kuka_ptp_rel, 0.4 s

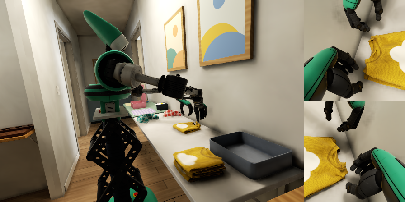R joints 69 39 -84 84 72 -42 0, 555 -91 89, 0 -2 -100, 69 72 -1, 29, tips 15 25 124, 21 68 125, 4 69 125, -12 69 122, -28 71 109. L joints 53 33 -62 84 60 -53 -4, 553 71 89, 1 0 -100, -69 72 0, 28, tips 15 -25 124, 21 -68 125, 4 -69 125, -13 -69 122, -27 -71 109. Torso joints 330. Base. Camera -28 -964 408, 28 95 -16, 95 -29 -9

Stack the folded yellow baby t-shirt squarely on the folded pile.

R: PTP_REL {A1 0.11, A2 1.74, A3 1.42, A4 -3.37, A5 16.76, A6 -2.59, A7 -26.01}
R: GRIP(29.1)
L: PTP_REL {A1 0.99, A2 1.12, A3 1.38, A4 -3.64, A5 13.91, A6 -2.53, A7 -21.25}
L: GRIP(28.9)
